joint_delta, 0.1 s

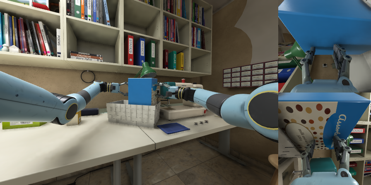R joints 81 -18 28 86 -52 -2, 781 165 220, 37 92 12, -14 -7 99, 58. L joints 74 29 48 -85 78 -161, 768 338 225, 57 -82 -8, 1 10 -99, 58. Torso joints 197. Head 23 1. Camera 172 35 217, 92 39 -2, 39 -92 0

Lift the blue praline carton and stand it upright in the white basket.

R488490510482529526498 L516487466482503508498 E500500
